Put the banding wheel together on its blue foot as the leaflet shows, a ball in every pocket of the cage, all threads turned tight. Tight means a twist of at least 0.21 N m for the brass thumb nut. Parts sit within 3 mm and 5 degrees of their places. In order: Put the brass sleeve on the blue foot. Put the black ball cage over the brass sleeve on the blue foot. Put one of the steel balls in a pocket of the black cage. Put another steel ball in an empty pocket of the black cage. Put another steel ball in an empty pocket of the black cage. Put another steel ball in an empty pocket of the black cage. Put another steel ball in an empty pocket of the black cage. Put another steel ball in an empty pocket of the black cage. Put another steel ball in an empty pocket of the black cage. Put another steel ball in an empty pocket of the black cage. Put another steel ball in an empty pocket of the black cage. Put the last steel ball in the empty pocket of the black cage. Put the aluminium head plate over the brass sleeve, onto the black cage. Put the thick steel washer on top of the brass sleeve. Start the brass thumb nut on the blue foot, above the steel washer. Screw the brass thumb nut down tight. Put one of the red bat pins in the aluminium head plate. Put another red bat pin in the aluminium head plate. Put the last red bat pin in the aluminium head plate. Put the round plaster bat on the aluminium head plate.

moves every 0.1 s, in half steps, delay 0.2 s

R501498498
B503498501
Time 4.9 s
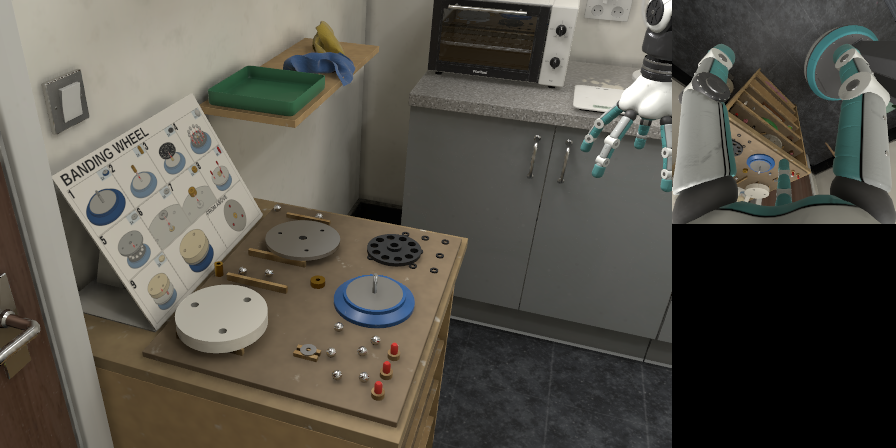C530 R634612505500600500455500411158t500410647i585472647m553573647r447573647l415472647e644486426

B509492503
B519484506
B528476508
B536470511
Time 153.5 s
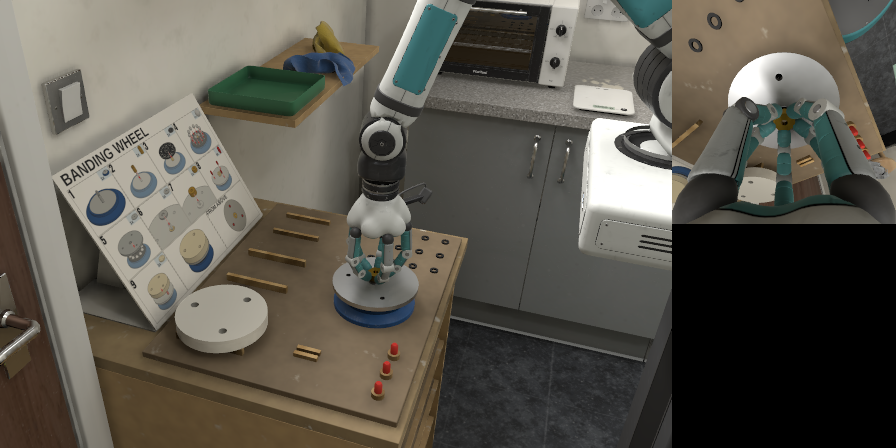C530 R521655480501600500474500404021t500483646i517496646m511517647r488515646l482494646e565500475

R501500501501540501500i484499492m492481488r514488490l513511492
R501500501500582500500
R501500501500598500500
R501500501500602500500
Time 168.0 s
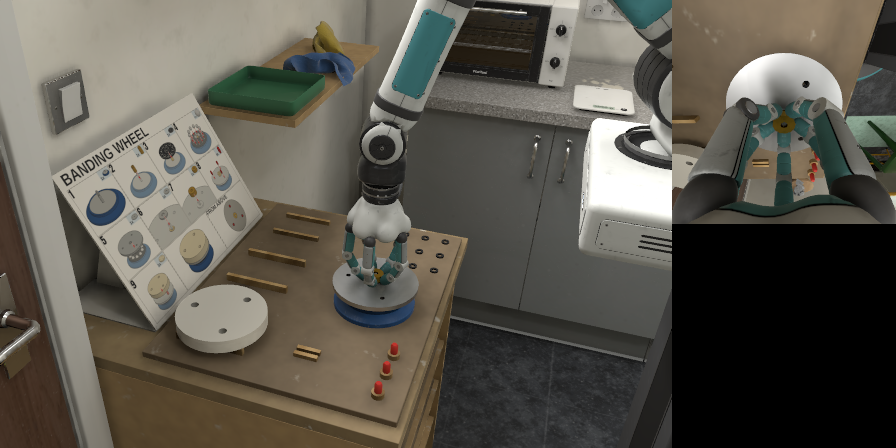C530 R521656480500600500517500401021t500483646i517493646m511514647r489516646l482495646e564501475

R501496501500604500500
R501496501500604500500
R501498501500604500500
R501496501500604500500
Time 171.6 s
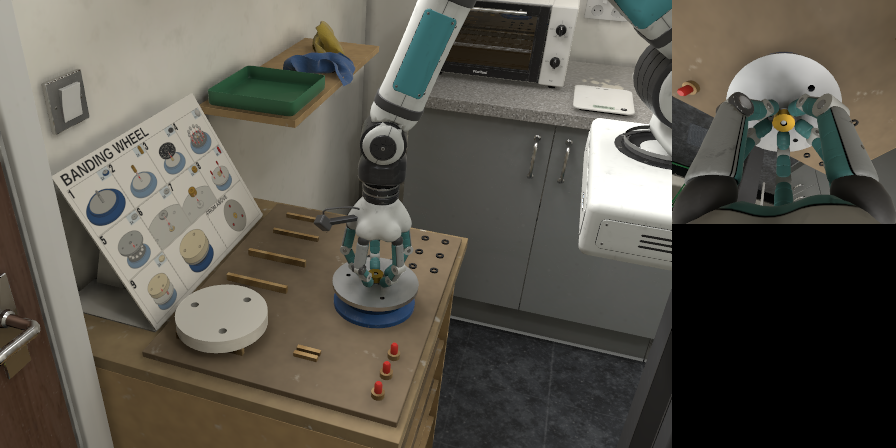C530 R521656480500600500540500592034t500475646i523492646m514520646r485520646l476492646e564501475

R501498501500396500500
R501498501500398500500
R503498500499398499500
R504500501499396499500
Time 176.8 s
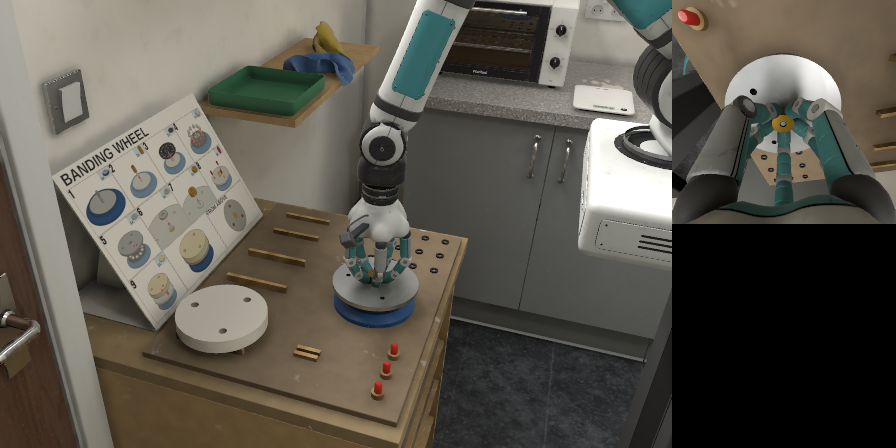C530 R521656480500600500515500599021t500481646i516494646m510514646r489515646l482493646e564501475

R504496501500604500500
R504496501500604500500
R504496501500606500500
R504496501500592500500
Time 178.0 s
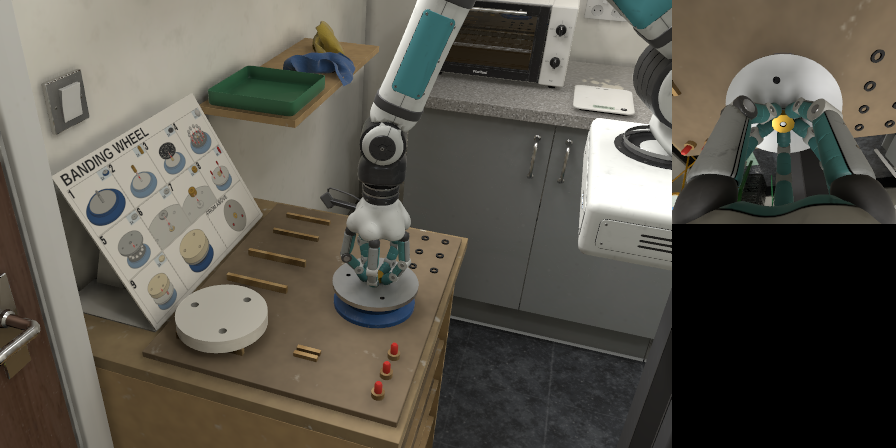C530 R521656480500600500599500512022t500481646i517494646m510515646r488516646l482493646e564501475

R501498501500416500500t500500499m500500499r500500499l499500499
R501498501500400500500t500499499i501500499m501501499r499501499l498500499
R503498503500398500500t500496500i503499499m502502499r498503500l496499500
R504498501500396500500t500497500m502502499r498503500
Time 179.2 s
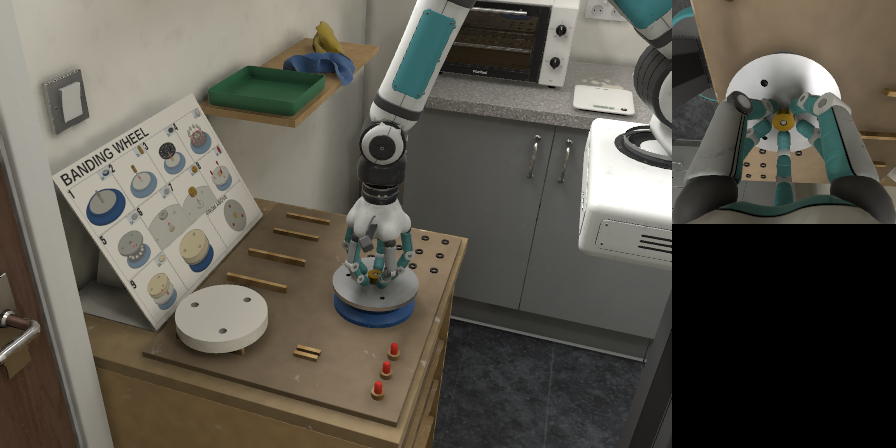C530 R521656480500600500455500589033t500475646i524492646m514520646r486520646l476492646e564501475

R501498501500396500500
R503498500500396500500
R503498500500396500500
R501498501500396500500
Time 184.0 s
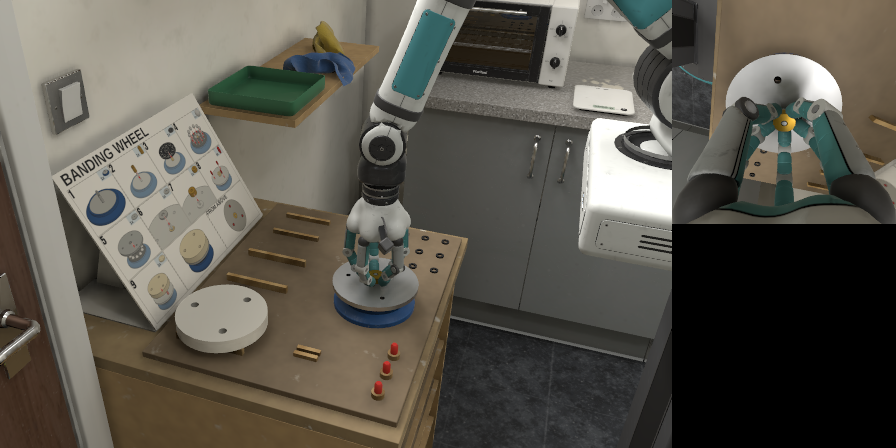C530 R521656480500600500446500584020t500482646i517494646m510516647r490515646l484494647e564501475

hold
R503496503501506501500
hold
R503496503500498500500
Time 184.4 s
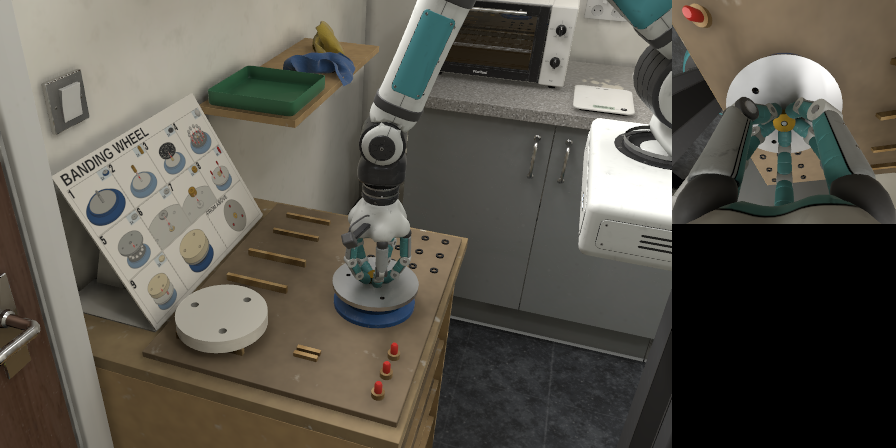C530 R521656480500600499492501600020t500482646i517494646m511515647r490515646l483494647e564501475

hold
Rr515470476l532513474
R503496503500502500500
R503496503500534500500
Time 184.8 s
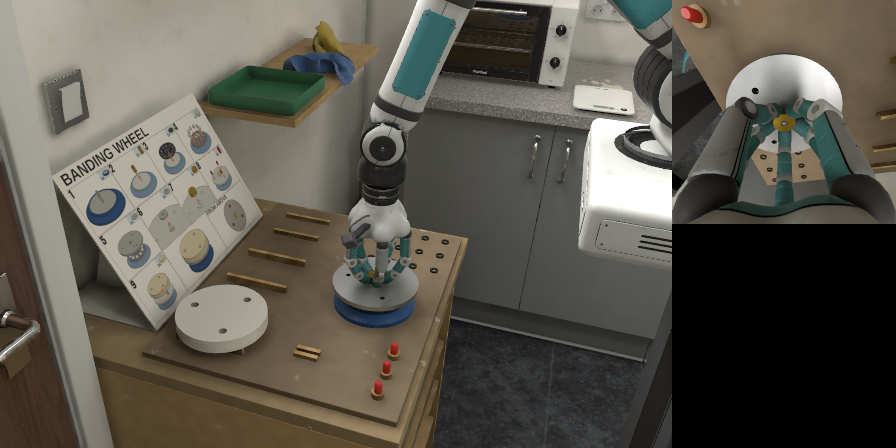C530 R521656480500600500493500600020t500482646i517494646m511515647r490515646l483495647e564501475

R503496503500576500500
R503496503500598500500
R503496503500602500500
R503496503500576500500i469516473m479472475r512467476l534508474
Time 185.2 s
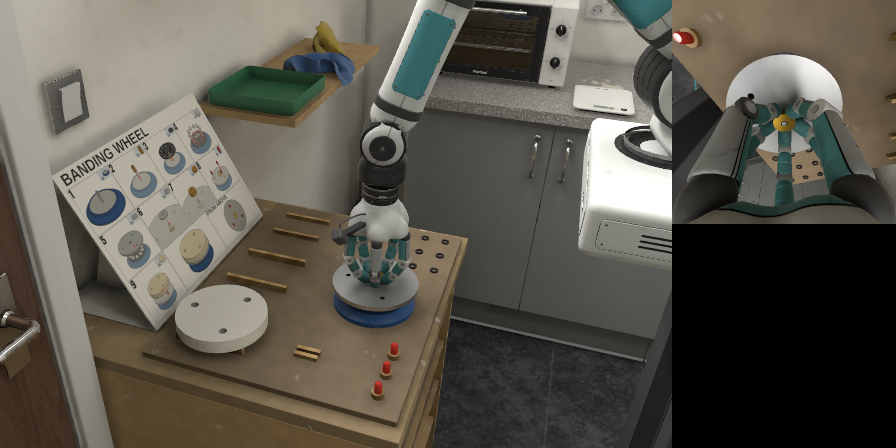C530 R521656480500600500521500598020t500482646i516494646m511515647r490515646l483495647e564501475

R503494503500534500500i472520475m476476477r508466477l536502475
Rt501525484i473523475m474479477r505465477l536498475
Rt501525484i473524475r505464477l537497475
Rm474479476r505464476
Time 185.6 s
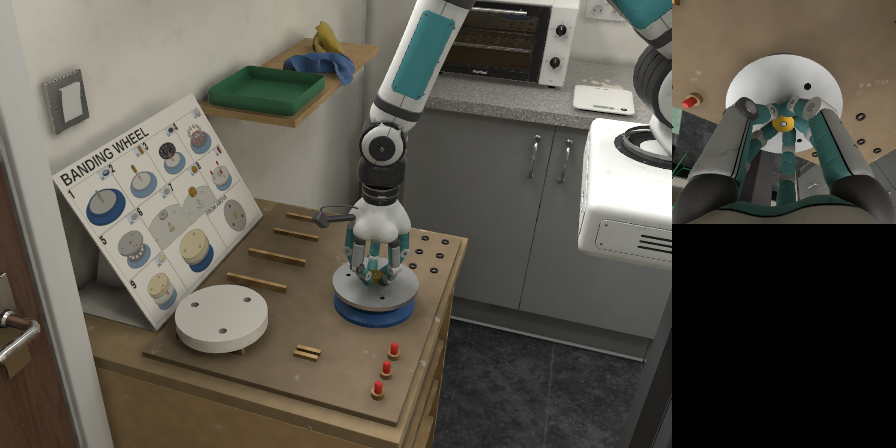C530 R521657480500600500568500574019t500482646i513488645m515509646r496518645l482501646e564501476

R504496501500526500500t501525484i473524474m474479477r505464476l538498474
R504496501500564500500
R503496500500588500500t501525483i474525474r506464475l538499473
R503496500500596500500t501525483m475479477r505463475l539498472
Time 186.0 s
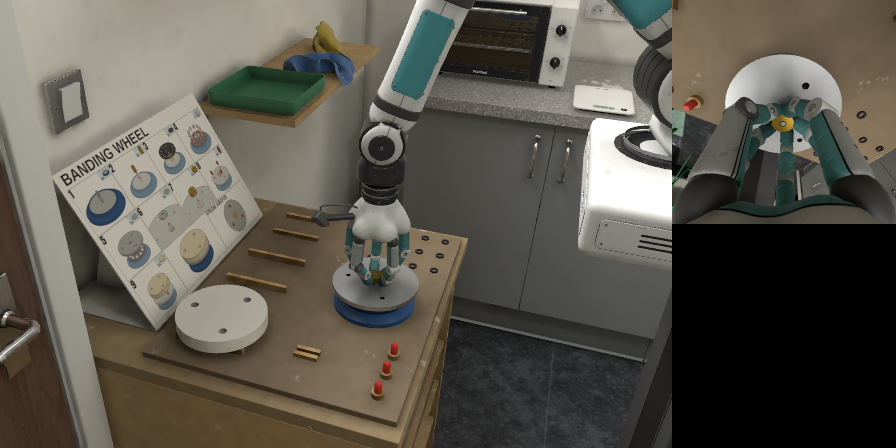C530 R521656480500600500573500568019t500482646i514490646m512511646r493516646l481497647e564501476

R503496500501572501500t501525483i474526473m474480477l539496472
R503496500501534501500t501525483i475528473m473481477r503462474l539494472
Rt501525483m472482477r502460474l540492472
Rt501525484i475529474m472482478l540492472
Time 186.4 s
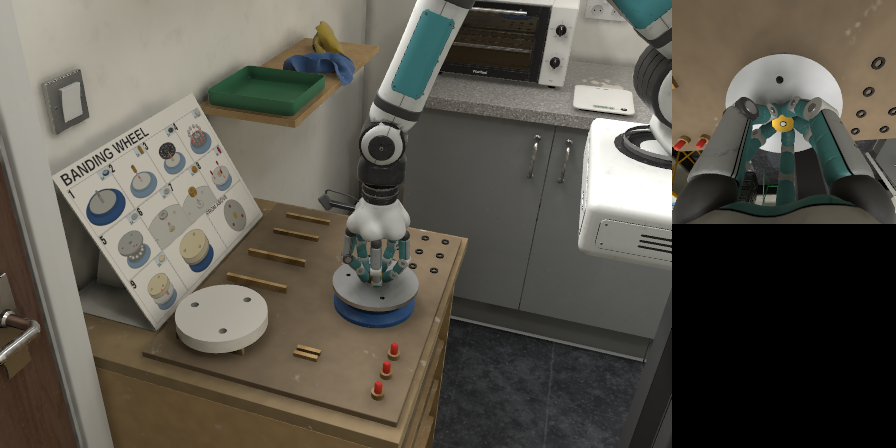C530 R521656480500600500599500515019t500482646i513489645m514510646r495517646l482499647e564501476

Rt501524484i475528474m473481478r504462474l539493472
R501494501500502500500t501512494i484514489m488489492r505479489l521498489
R501494501500498500500t500500499i499500500m500499500r500499500l500501500
Rt500499500i501500500m500501500r499500500
Rr499500500l500499500
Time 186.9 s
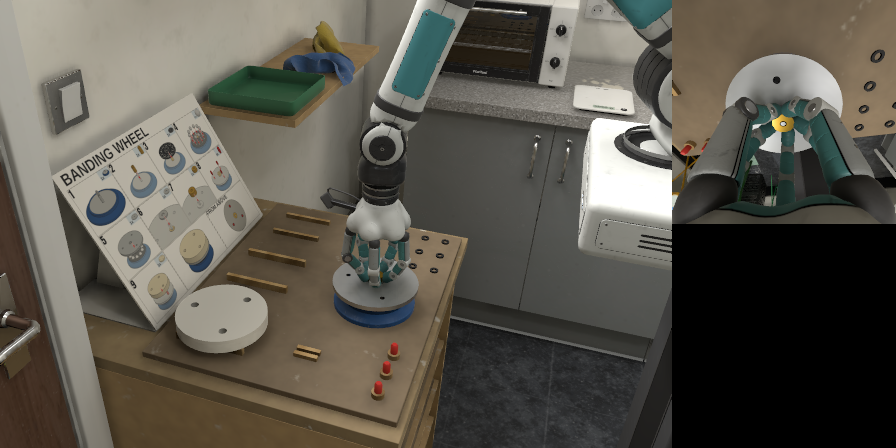C530 R521656480500600500599500512020t500482646i513489646m514511646r494517646l481498647e564501476

R503498500500500500500t500500499i501501499m499501499r499499499l500499499
Rt500499499i501501499m500501499r498500499l500498499
Rt500495499i506500499m502505499r495502499l496496499
Rt500493500i509501500m502509499r492503499l494494499
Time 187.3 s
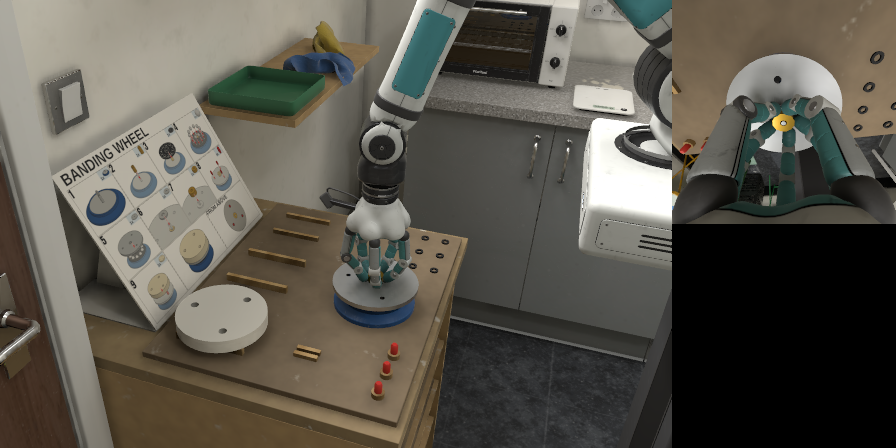C530 R521656480500600500599500514024t500480646i516488646m515512647r494520646l479498647e564501475

Rt500495501i509503501m501507500r492502500l495495500
Rt500499501i505503501m500504501r495501501l498497500
R503490503m499502501r498500501l500499500
R503478503
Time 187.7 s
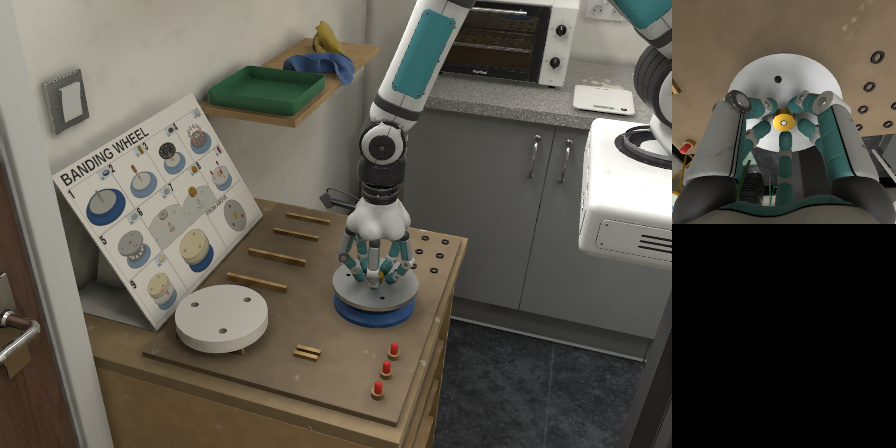C530 R521656480500600500599500513036t500473647i524490646m517520646r486522646l474493646e564501475

R506470491500494500500r500499500l501500500
R507466476500484500500t500501500i501500500r499500500l500499500
R508472455500474500500t500504500i498501500m498497500r501497500l503501500
R512486436500468500500t500504500i496502500m497496500r502496500l504501500
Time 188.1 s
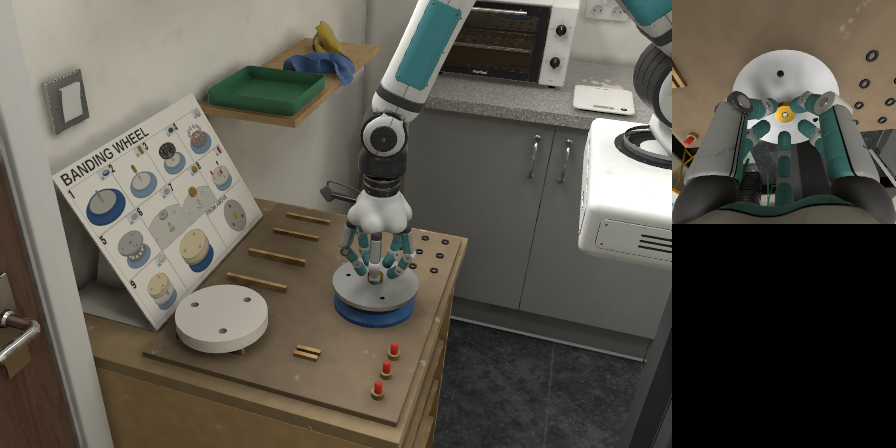C530 R522651477500600500598500519036t500475647i525491646m516521647r485522646l475492646e568497474

R514496428500466500500r503496500l504502500
R514498428499466501500i500501500m499499500r501499500l501500500
R514500430499466501500t500505498i496501498m496495498r503496498l505502498
R514502430500466500500t500501500i498500500m499499500r501499500l502500500
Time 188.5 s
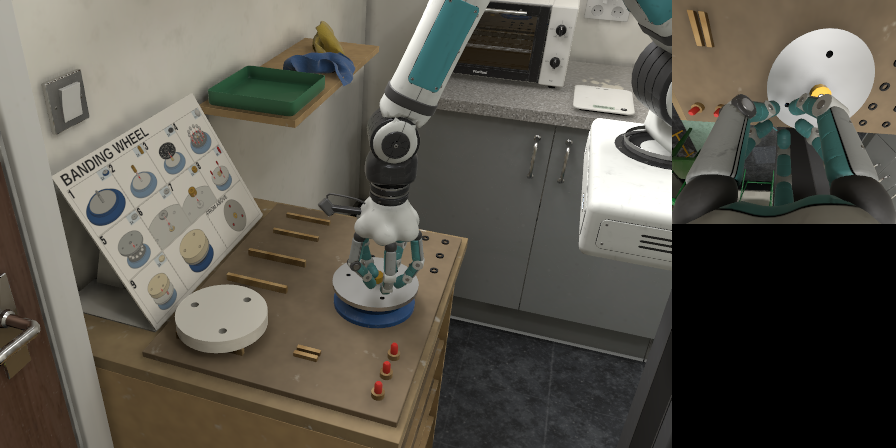C530 R524649464500600500592500540028t500478647i522493646m513518647r487518647l478493647e570496467

R513510432499466499500t500499500
R512520439499468499500i500500501
R509526456499474501500
R507528479499482501500
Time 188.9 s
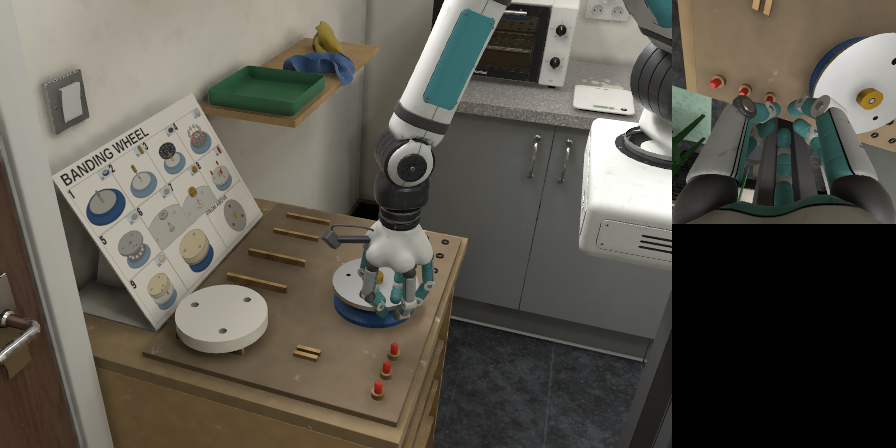C530 R526652447501600500576499564025t500479646i520493646m512516646r488517646l480493646e569497457

R506518494499490501500
R503506500
hold
R501498501500500500500
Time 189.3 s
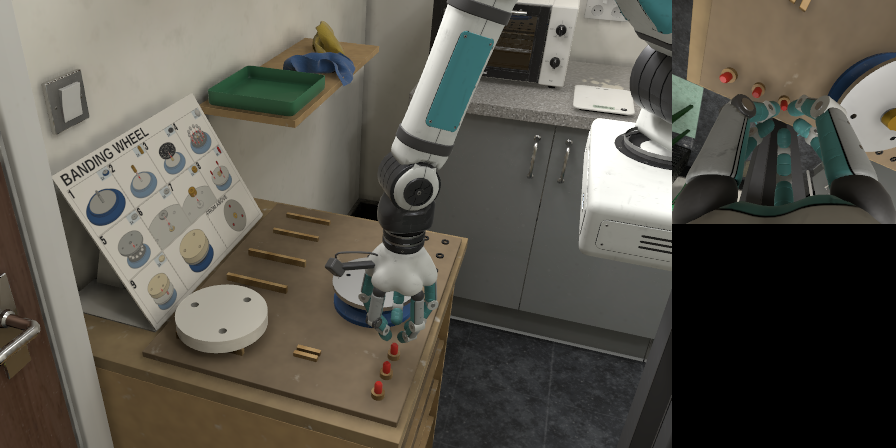C530 R527656444500600500570500571026t500479646i520493646m512517647r488517646l480493646e567500454

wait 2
R504514501
R506530503
R503536503
R501532501t500501500i499501500m499499500r501499500l501501500
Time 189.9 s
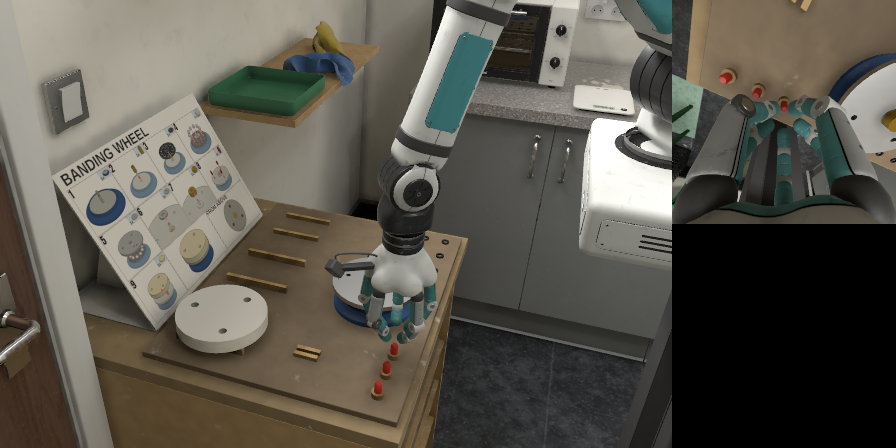C530 R527657444500600500570500571026t500479646i520493646m512517647r488517646l480493646e566501454

R504526501t500505500i496502500m497496500r503496500l504502500
R504518501l504502500
Rt500505500i495501500m497496500r503496500l505502500
R501500501t500505500i495501500m497496500r503496500l505501500
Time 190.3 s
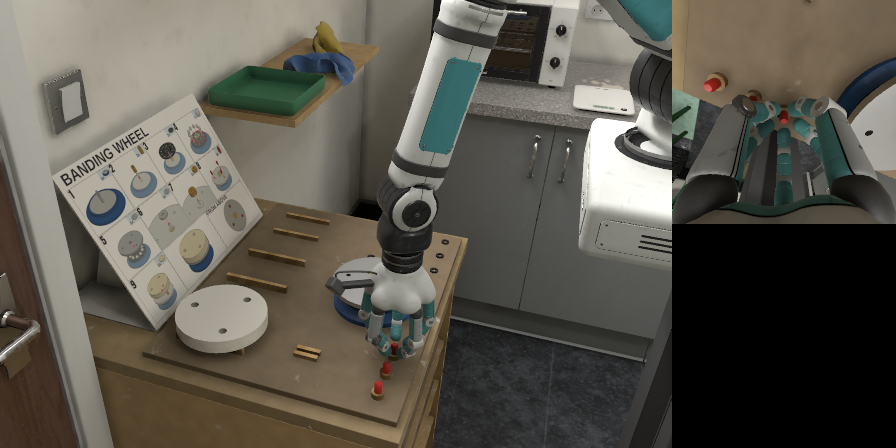C530 R527665445500600500570500571021t500482647i518494647m511515647r489515647l482494647e560507453

Rt500505500i495501500m497496500r503496500l505501500
Rt500505500i495502500m497495500r503495500l505502500
Rt500501500i495502500m496495500r503495500l505502500
Rt500500499i494502499m499499499r501499499l501500499
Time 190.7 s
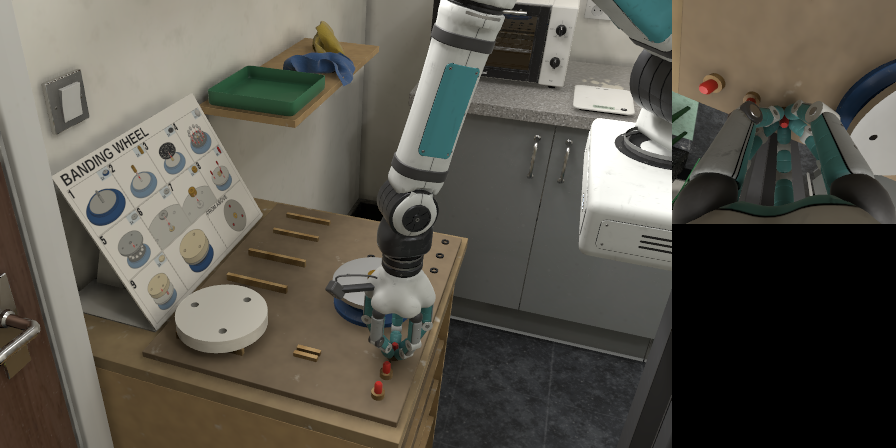C530 R527666445500600500570500571011t500487647i514495647m508511647r492511647l487496647e560507453

Rt500505497i494502496m495494495r504494496l507502496
Rt500512493i486505490m490487489r509488490l515505490
Rt500517490i479507484m486481484r514481484l523508484
Rt500517490i479507485m486480484r514481484l523508484
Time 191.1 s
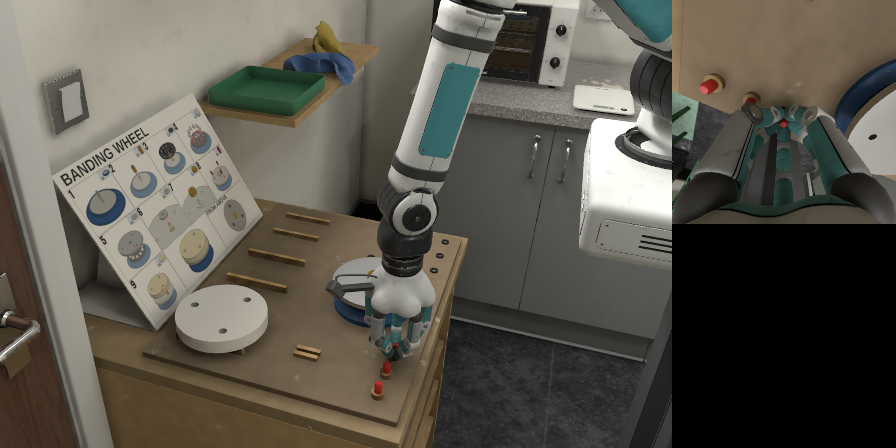C530 R527666445500600500570500571009t500487647i511496648m507510648r492510647l488496647e560507453

hold
R501486501
R503472503500498500500
R506456511500492500500
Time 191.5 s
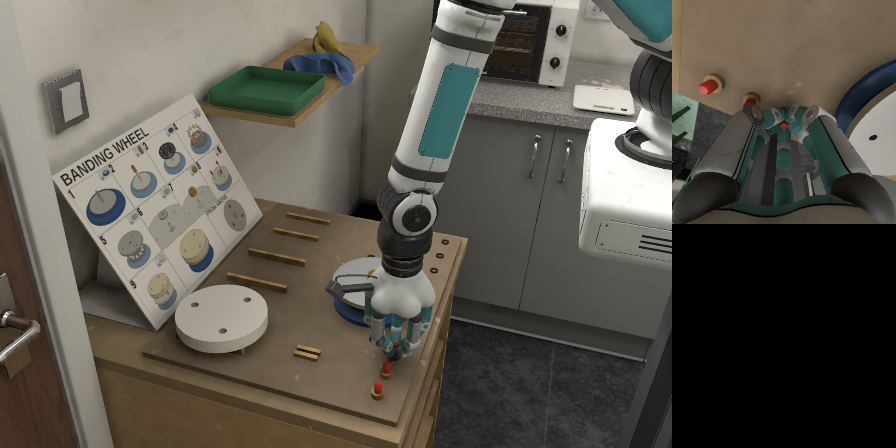C530 R527666445500600500570500571006t500489646i510497646m506509647r493509647l489497647e560507453

R505444524500484500500
R505448549500478500500
R508460575499474499500
R509474589500472500500
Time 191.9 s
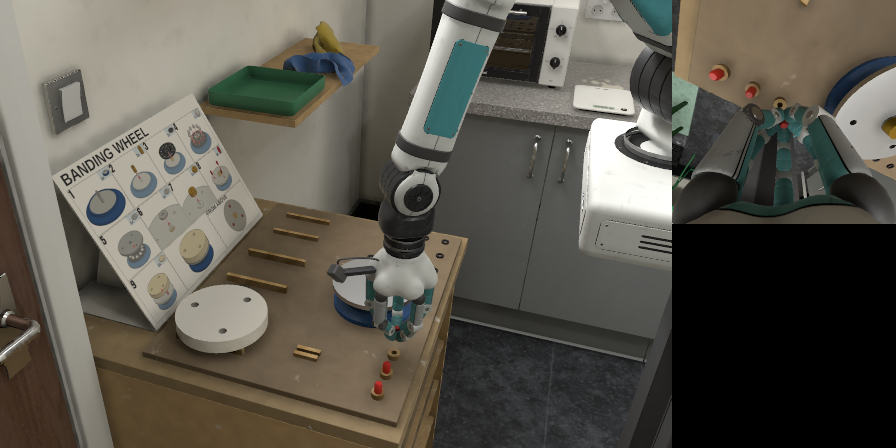C530 R527657447499600500566500575006t500489646i510497646m506509647r493509647l489497647e566500456

R510484593500472500500
R510492593501472499500
R510498593501472499500
R510500588501472501500
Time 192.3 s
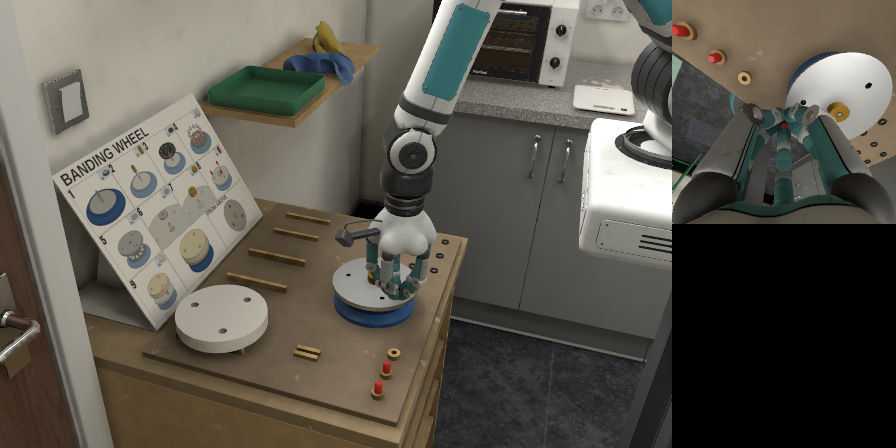C530 R529651465500600499549501587006t500489646i510497646m506509647r493509647l489497647e570495467

R510502579501474501500
R507508556501482501500
R505516532500490500500
R504512513501494499500
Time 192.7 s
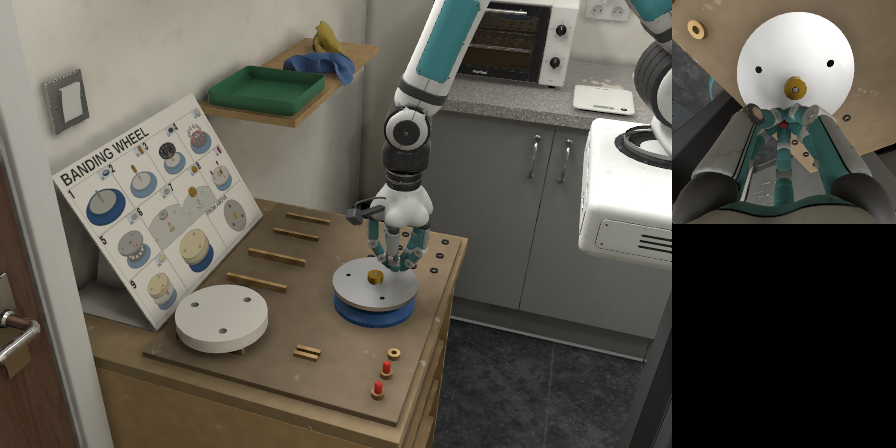C530 R531652486500600499528501596006t500489646i510497646m506509647r493509647l489497647e571496479

hold
R501498499501500501500
hold
R501498501
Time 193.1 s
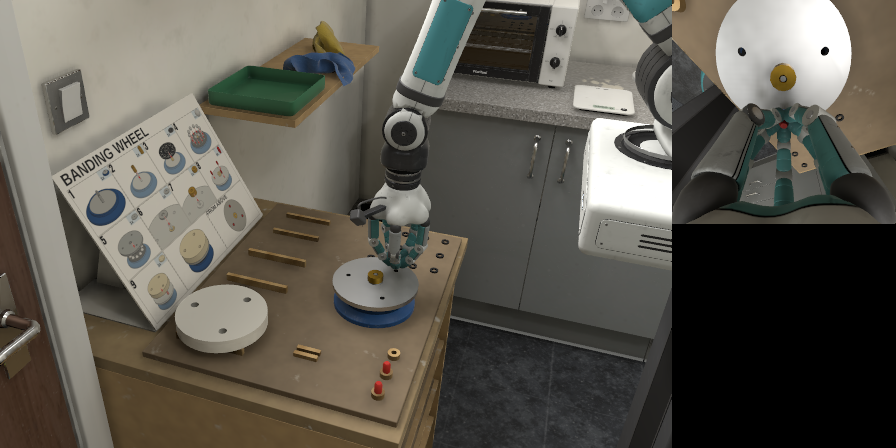C530 R531654488500600500525500597006t500489646i510497646m506509647r493509647l489497647e569497480

hold
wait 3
R503500503
R503502503
R501504501
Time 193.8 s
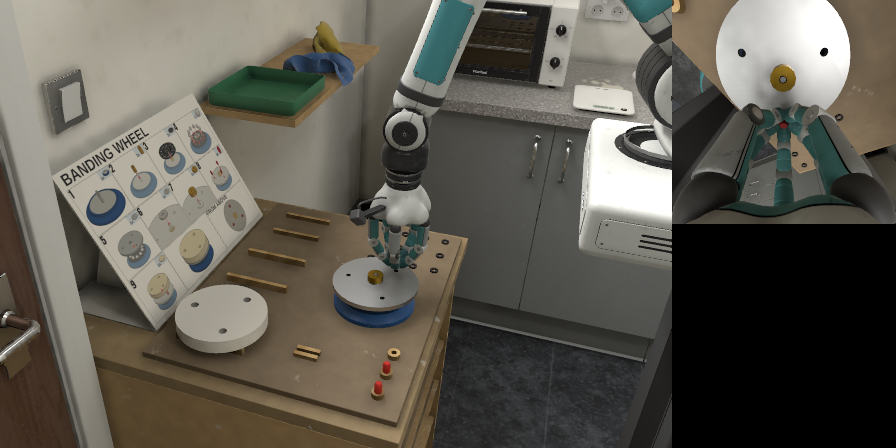C530 R531654488500600500525500597006t500489646i510497646m506509647r493509647l489497647e569497480

R501506501
R501506501
R501504501
R503504500
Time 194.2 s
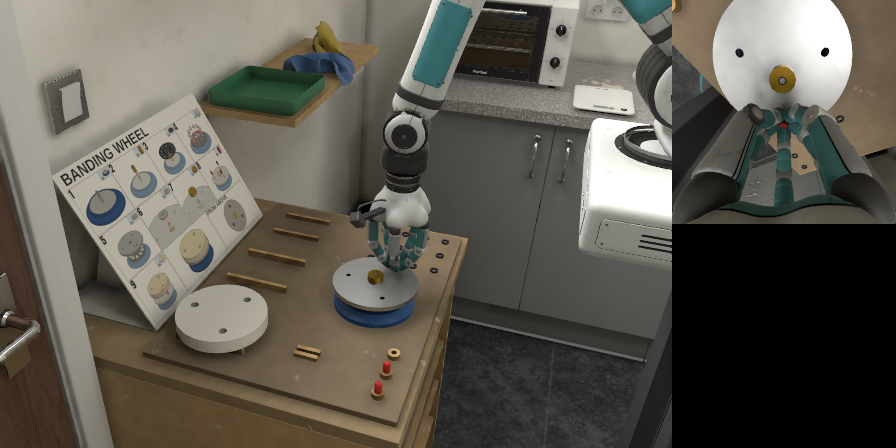C530 R531655488500600500525500597006t500489646i510497646m506509647r493509647l489497647e568498480

Rt499515491r514481484l523507484
hold
hold
R503502503t500508496i489503494m493490493r507490493l512504493
Rt500501500i499500500m499500500r500499500l500501500
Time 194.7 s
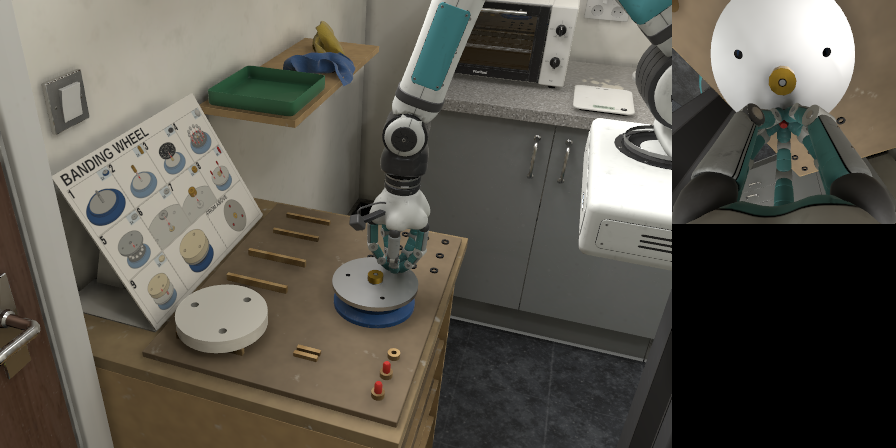C530 R531656488500600500525500597006t500489646i510497646m506509647r493509647l489497647e568499481

R501502501t500499500i501500500m500501500r500501500l499500500
hold
R503500500t500500499i500500499m501500499r500500499l500500499
Rt500499499i501500499m501501499r499501499l499500499
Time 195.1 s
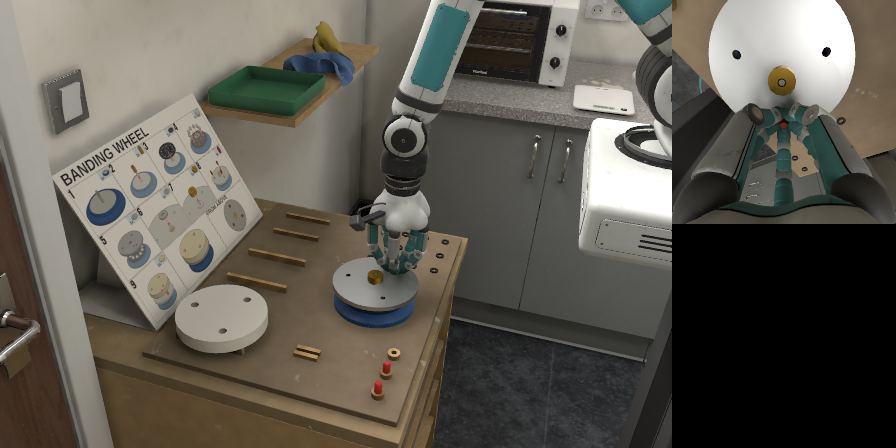C530 R531657488500600500525500597009t500487647i512496647m507510647r492510647l488496647e567499481

Rt500495499i504499499m503504499r497504499l495498499
Rt500492500i507498500m505507500r495506500l493497500
Rt500495500i506498500m504505500r497504500l494498500
Ri503499501l497499501
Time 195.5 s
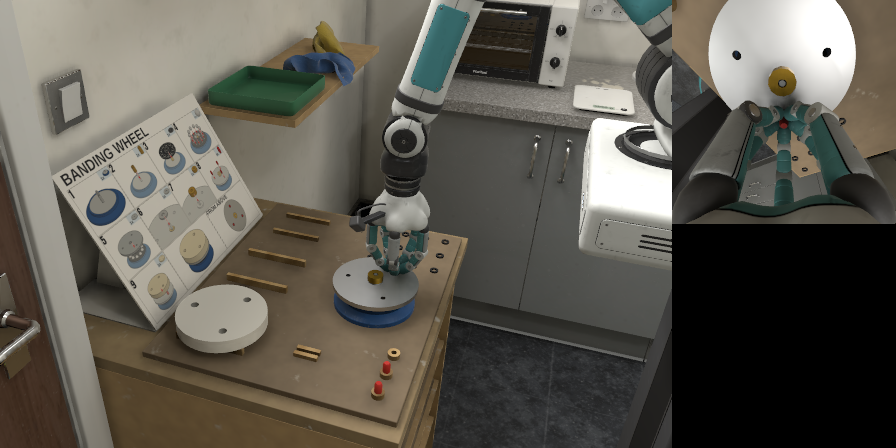C530 R531657488500600500525500597013t500485646i513496646m508512646r491512646l486496646e567499481

R501496501
R501484501
R503470497l501500500
R501460476500494500500t500500501m499499501
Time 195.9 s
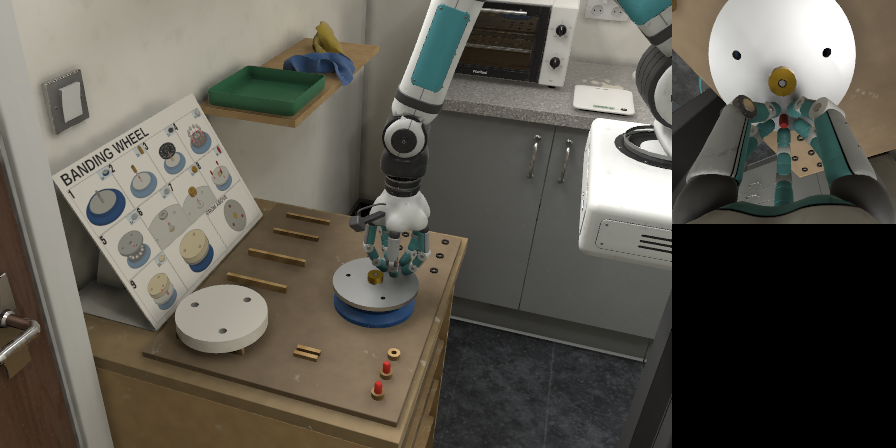C530 R531657488500600500525500597023t500480646i519494647m512516646r489516646l481494647e567499481

R496458449500486500500t500499501i501499500m500501501r499501501l499500500
R492472420500482500500m500501500r499501500
R487490401500480500500t500499500
R486498394499478499500i501500500
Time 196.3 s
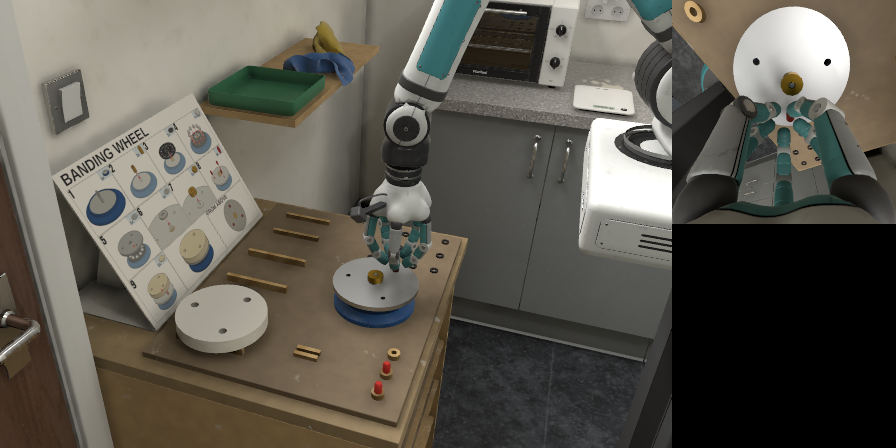C530 R530648480500600500518500598024t500480647i519494647m512517647r488516647l481494647e573493473

R488500394499478499500
R488500394499478501500
R490502396499478501500
R490512401497480500500
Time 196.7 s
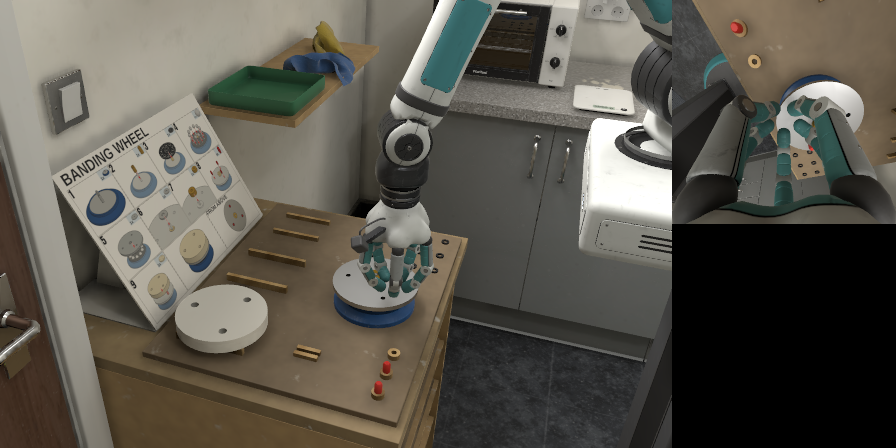C530 R527648460500600501504499600026t500479647i520493647m512517647r488517646l480494647e572494464

R489524411497482500500
R493532441497484500500
R498534470499490501500
R500520492499496501500
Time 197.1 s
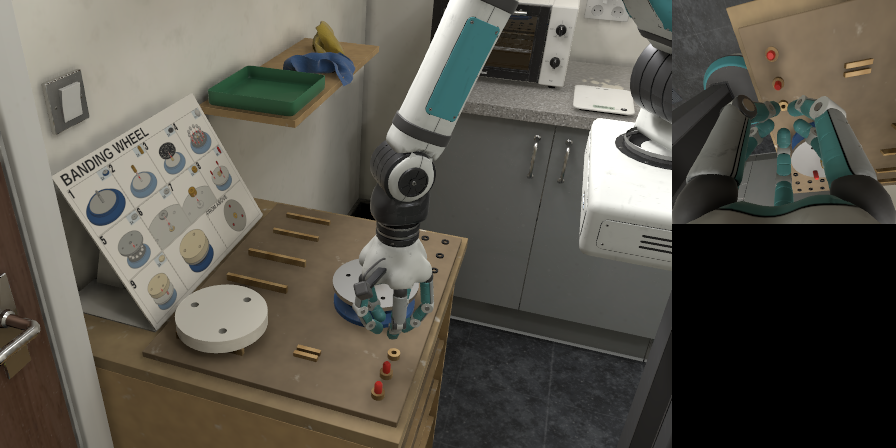C530 R524651438500600501489499599026t500479647i520493647m512517647r488517646l480494647e569498452

hold
R503498503
hold
hold
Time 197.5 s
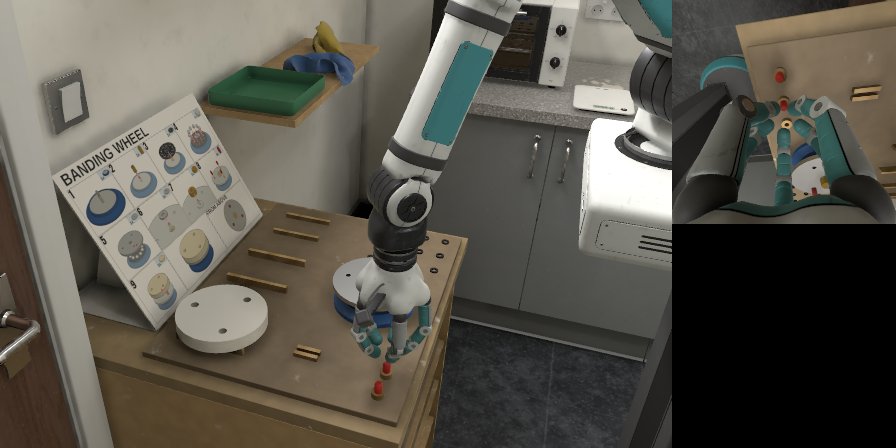C530 R523656434500600500484500599026t500479647i520493647m512517647r488517646l480494647e566502448

R503514503
R503532506
R503536506
R503532503t500502500i498501500m499498500r501499501l502501500
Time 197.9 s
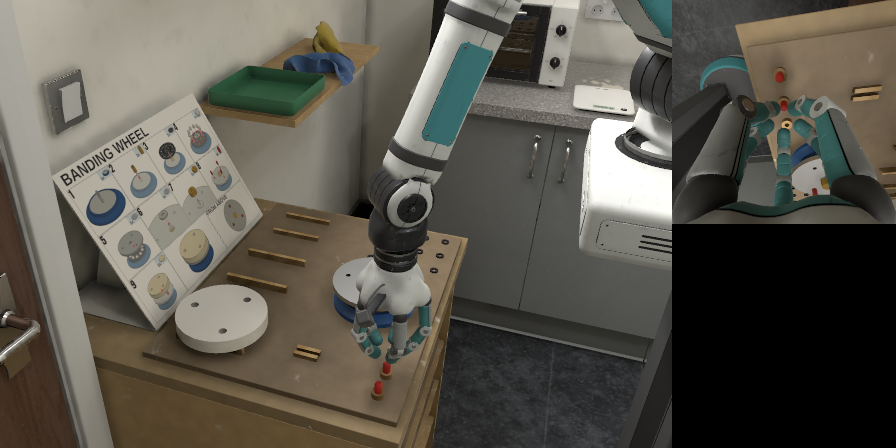C530 R523657434500600500484500599026t500479647i520493647m512517647r488517646l480494647e565503448

R503524500t500506500i495502500m497496500r503497501l506502500
R503516500i495502500m497496500r503496500
R501508501t500506500i494502500m497495500r504495500l506502500
Rt500506500i494502500m497495500r504495500l506502500
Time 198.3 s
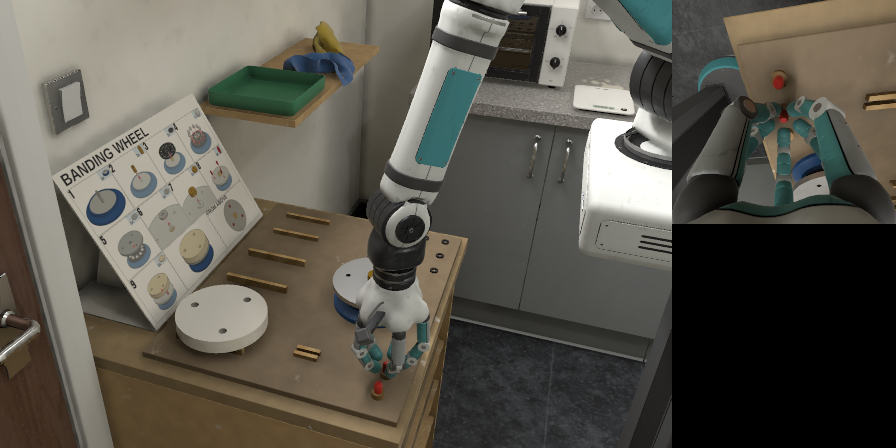C530 R524665434500600500484500599022t500481647i518494647m511516647r488516647l482494647e561508447

Rt500506500i494502500m497495500r503495500l506502500
Rt500501499i494502499m497495499r504495499l507502499
Rt500503498i497501498m499498498r502497498l504501498
Rt500509495i489504493m494491494r507491494l512504493
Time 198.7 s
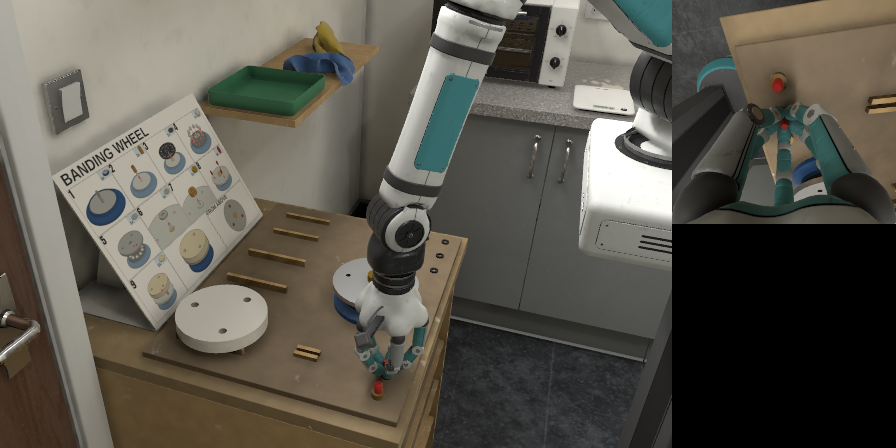C530 R523666434500600500484500599010t500488648i513496648m508511647r492511648l488496648e560509447

Rt500515492i481506487m489485488r511485488l519506487
Rt500518489i476508482m486481484r514480483l524508482
Ri476507483
Rr513481485l523507483
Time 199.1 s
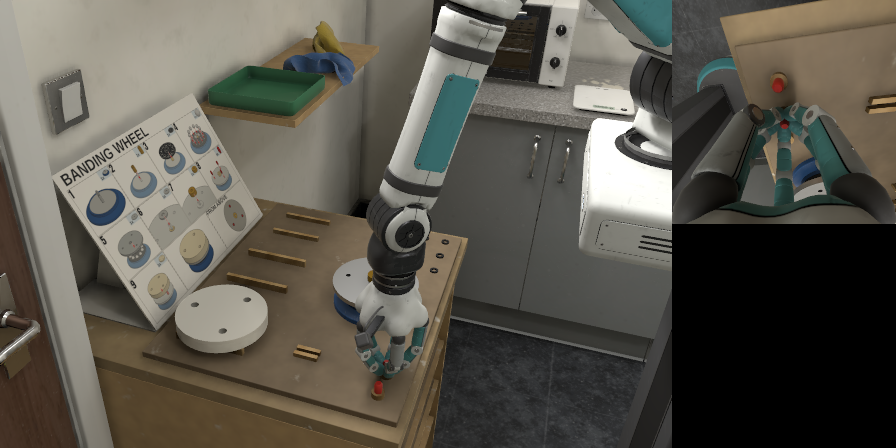C530 R523666434500600500484500599006t500489647i511497647m507509646r494509647l490497647e560509447

R503494503m486482485
R503482503
R501468504500498500500
R497450517500492500500
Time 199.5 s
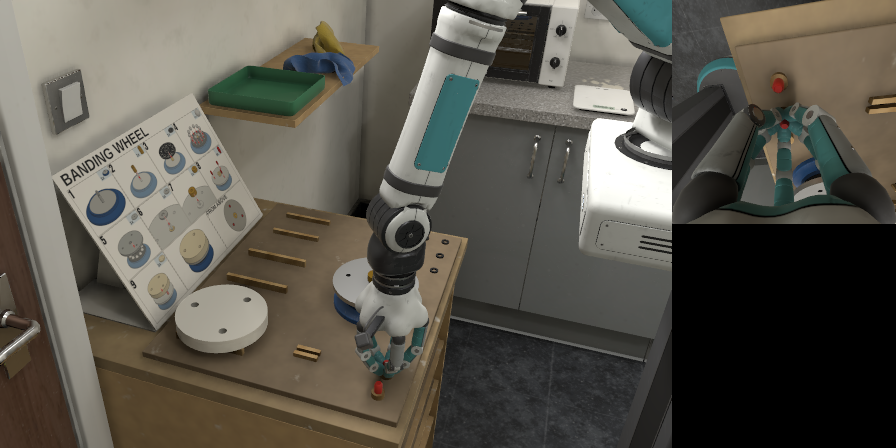C530 R523666434500600500484500599006t500489647i511496647m507509646r494509647l490497647e561508447

R492438537500486500500
R486446564500482500500
R477464587500480500500
R475482598500478500500
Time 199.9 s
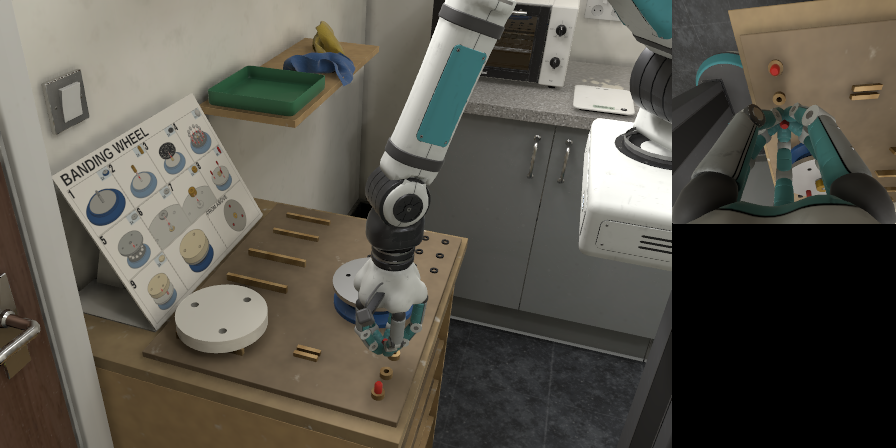C530 R522656438500600500478500598006t500489647i511497647m507509646r494509647l490497647e565502451

R473492599500478500500
R475496601500478500500
R475498601503478500500
R476498597501478501500
